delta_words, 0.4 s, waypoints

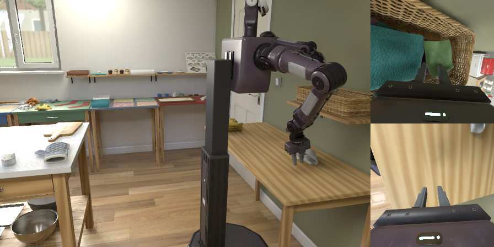R 570 555 1277, 22 96 19, 95 -26 17, 26. L 828 232 1519, 37 80 -47, 17 -55 -82, 28. Base. Camera 676, 0 27 96, 100 0 0

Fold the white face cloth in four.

R near 1 L left 4 up 63 away 2 tipaway 8 tipleft 1 B500500500
